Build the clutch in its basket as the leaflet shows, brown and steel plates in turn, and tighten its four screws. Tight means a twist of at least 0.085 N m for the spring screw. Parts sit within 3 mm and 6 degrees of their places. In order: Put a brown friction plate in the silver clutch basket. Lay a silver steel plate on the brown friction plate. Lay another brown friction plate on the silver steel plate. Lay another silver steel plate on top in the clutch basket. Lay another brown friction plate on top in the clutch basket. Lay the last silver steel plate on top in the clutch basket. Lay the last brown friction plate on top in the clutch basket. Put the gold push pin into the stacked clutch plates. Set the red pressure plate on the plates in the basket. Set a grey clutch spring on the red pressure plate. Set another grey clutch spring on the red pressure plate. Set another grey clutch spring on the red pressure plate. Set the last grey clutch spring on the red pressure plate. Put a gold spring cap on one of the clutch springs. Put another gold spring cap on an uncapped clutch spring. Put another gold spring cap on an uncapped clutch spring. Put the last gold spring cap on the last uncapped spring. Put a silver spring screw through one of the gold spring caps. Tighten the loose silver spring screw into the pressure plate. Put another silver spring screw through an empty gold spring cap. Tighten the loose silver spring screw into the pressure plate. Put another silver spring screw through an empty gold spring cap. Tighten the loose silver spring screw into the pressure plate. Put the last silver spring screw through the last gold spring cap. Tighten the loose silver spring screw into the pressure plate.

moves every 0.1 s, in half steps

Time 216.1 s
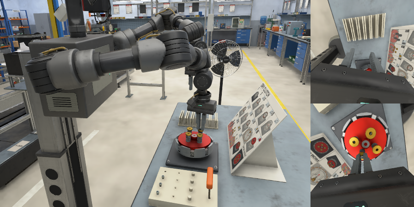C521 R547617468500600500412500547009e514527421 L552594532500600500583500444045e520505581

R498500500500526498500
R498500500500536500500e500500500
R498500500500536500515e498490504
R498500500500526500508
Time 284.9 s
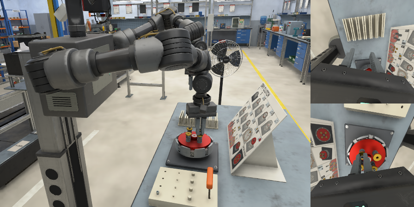C521 R544616457500600500400500501009e513525409 L552594532500600500583500444045e520505581

R500500502500640500500e500500502
R500500502500638498500e500500498
R500500502500638498500e500498502
R500500502500638500500e500504496
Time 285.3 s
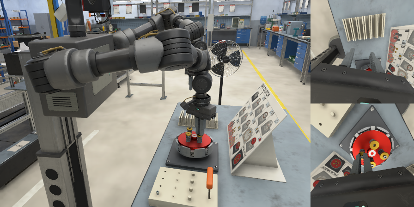C521 R544616456500600500438501579009e513525409 L552594532500600500583500444045e520505581

R498500502500630500514
R498500502500588500508
hold
R500500498500510500500
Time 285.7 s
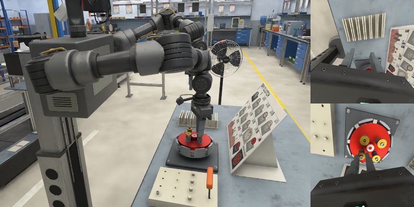C521 R544616457500600499484500599017e514527409 L552594532500600500583500444045e520505581

hold
hold
hold
hold
hold
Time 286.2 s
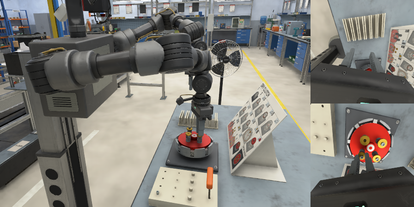C521 R544616457500600500484500599017e514527408 L552594532500600500583500444045e520505581

R500498500500450500500
R500498500502400500500e496474506
R500498500500366500500
R498498500500362500500
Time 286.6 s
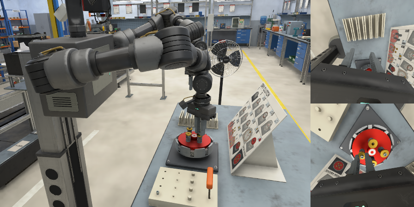C521 R544616457500600500430500572017e513524409 L552594532500600500583500444045e520505581

R498498500500362500500e493464513
R500498500500362500500
R500498500500362500500
R500500500500362500500
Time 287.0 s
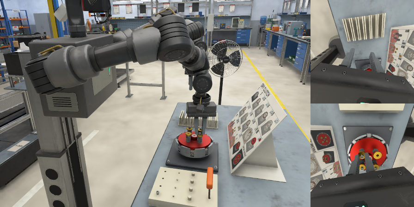C521 R544616457500600500400500490017e512518412 L552594532500600500583500444045e520505581

R500500500500360500500e492466521
R500500500500362500500e493474517
R500498500500362500500
R498500498500362500500e498494502
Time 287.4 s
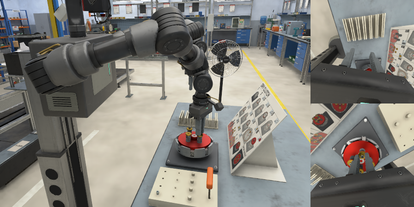C521 R544616457500600500446500416017e511513415 L552594532500600500583500444045e520505581

R500500500500362500500e500500500
R500500498500362500500e500500498
R500500500500362500500e500500500
R500498500500362500500e500500498
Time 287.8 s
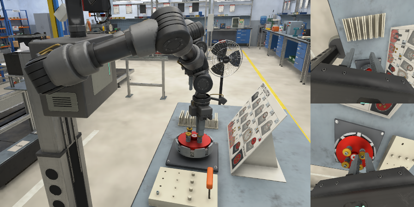C521 R544616457500600500532500405017e511512415 L552594532500600500583500444045e520505581

R500500500500362500500e500500498
R500500498500362500500e500500500
R500500500500362500500e500500498
R500498500500362500500e500500500
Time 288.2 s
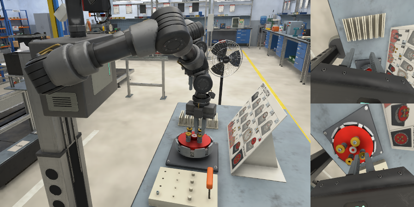C521 R544616457500600500594500466017e511512415 L552594532500600500583500444045e520505581

R500500500500362500500e500500500
R500500500500362500500e500500498
R500500500500362500500
R500500500500370500483
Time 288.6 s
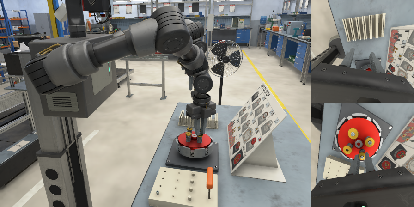C521 R544616457500600500586500551017e511512415 L552594532500600500583500444045e520505581

R500500500500412500500
hold
R500498500500492500500
hold
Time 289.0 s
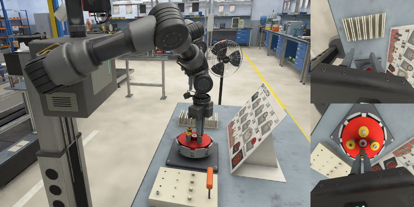C521 R544616457500600500568500573009e510510417 L552594532500600500583500444045e520505581

hold
hold
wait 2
R500498502500550500500
R500498502500600500500
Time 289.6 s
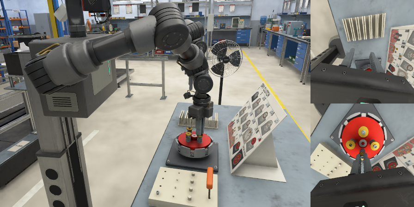C521 R544616457500600500573500568009e510510417 L552594532500600500583500444045e520505581

R500498502500634500500
R500498502502636500500
R500498500502636500500
R500498500500636500500
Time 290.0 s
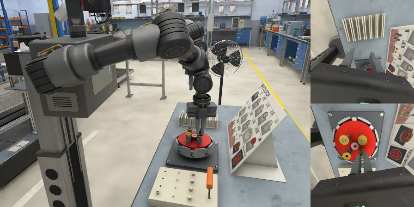C521 R544616457500600500599500488009e512516413 L552594532500600500583500444045e520505581

R500498500500638500500
R498500502500638500500
R498500502500638498500
R498500502500638498500e505528492
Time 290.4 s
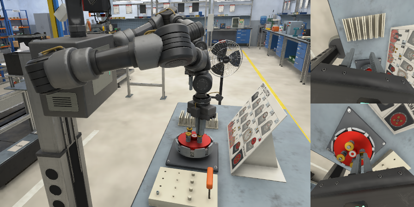C521 R544616457500600500552500415009e513523409 L552594532500600500583500444045e520505581

R498500502500638500500e502512496
R498500502500636500500e500500500
R498500502500636500500e500502500
R498500502500638500500e500500500
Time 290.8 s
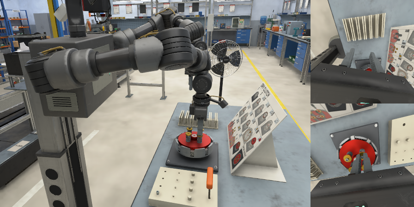C521 R544616456500600500467500406009e513525409 L552594532500600500583500444045e520505581

R498500502500638500500e500502498
R498500502500638500500e500500500
R498500502500638500500e500502496
R498500502502636500500e500500498
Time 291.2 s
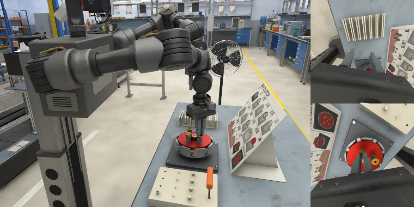C521 R544616456500600499406500467009e513525409 L552594532500600500583500444045e520505581

R498500502502636500500e500500498
R500500502500636500500e500502500
R500500502500638500500e500500502
R500500502500638500500e500500500
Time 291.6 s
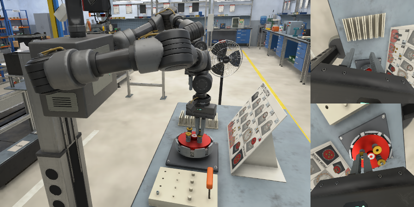C521 R544616456500600500415500552009e513525409 L552594532500600500583500444045e520505581

R500500502500638500500e500498500
R500500502500630500514
R500500502500588498508e500504496
R500500502500540498500
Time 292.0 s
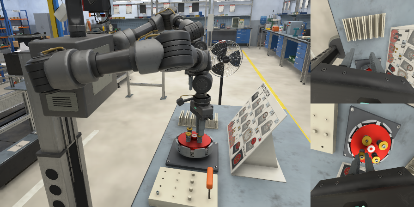C521 R544616457500600500478500598023e514526409 L552594532500600500583500444045e520505581

hold
hold
hold
hold
hold
